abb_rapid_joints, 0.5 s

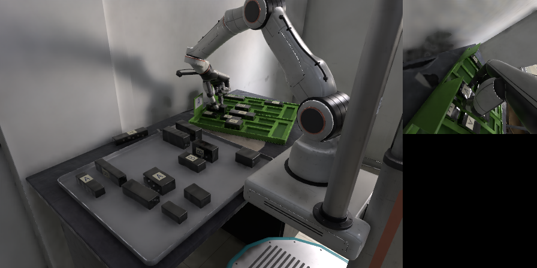R joints 9 40 84 -67 71 61, 660 -246 60, -29 -10 -95, 34 -94 0, 22, tips 21 37 176, 22 96 177, 9 64 89, -14 61 79, -31 59 72. Torso joints 427. Camera -193 732 573, 62 -63 -46, -71 -70 0
MoveAbsJ [9.4,39.7,84.5,-67.4,71.3,61.2], vmax, fine, tool0;
g_MoveTo 22.0;
Set_thumb [21.3,36.8,175.9];
Set_index [21.7,96.1,177.4];
Set_middle [9.4,64.1,89.0];
Set_ring [-14.0,61.3,79.3];
Set_little [-31.1,59.2,72.0];
Set_torso [427.1];

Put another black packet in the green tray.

MoveAbsJ [9.3,40.5,83.7,-67.5,72.3,60.7], vmax, fine, tool0;
g_MoveTo 6.9;
Set_thumb [24.8,73.2,163.9];
Set_index [27.0,61.0,165.3];
Set_middle [9.4,64.1,88.9];
Set_ring [-14.2,61.7,79.0];
Set_little [-30.6,59.2,72.0];
